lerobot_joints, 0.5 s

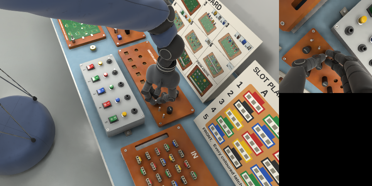R joints -36 134 2 92 -50 36 -9, 698 -688 42, -8 3 -100, -61 79 7, 0, tips 0 -11 175, 15 9 178, -15 8 177. Torso joints 566. Base. Camera 393 -1055 779, 30 48 -83, 85 -52 1
{"j1.pos": -36.1, "j2.pos": 134.1, "j3.pos": 2.5, "j4.pos": 91.7, "j5.pos": -49.9, "j6.pos": 36.1, "j7.pos": -8.6, "grip.pos": 0, "thumb_x.pos": 0.0, "thumb_y.pos": -10.7, "thumb_z.pos": 175.5, "index_x.pos": 15.2, "index_y.pos": 9.3, "index_z.pos": 177.6, "middle_x.pos": -15.2, "middle_y.pos": 7.9, "middle_z.pos": 177.1, "t1.pos": 566.1, "forward.pos": 0.0, "left.pos": 0.0, "turn_left.pos": 0.0}

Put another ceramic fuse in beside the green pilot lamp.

{"j1.pos": -35.0, "j2.pos": 134.5, "j3.pos": 2.2, "j4.pos": 91.8, "j5.pos": -50.6, "j6.pos": 36.9, "j7.pos": -8.8, "grip.pos": 0, "thumb_x.pos": 0.0, "thumb_y.pos": -7.0, "thumb_z.pos": 175.0, "index_x.pos": 15.2, "index_y.pos": 5.5, "index_z.pos": 177.1, "middle_x.pos": -15.2, "middle_y.pos": 5.7, "middle_z.pos": 177.2, "t1.pos": 566.2, "forward.pos": 0.0, "left.pos": 0.1, "turn_left.pos": 0.0}
